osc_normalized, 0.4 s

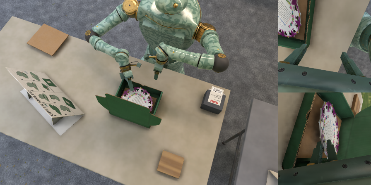R 567 -50 826, 53 52 -67, 49 46 74, 13. L 429 69 906, 4 -2 -100, -100 -5 -4, 92. Base. Camera 1118 224 2140, -38 -15 -91, -40 92 1

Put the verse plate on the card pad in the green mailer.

[-0.005, -0.011, -0.168, -0.260, 0.294, 0.001, 0.50, 0.000, 0.000, 0.000, 0.000, 0.000, 0.000, -0.68, 0.000, 0.000, 0.000]
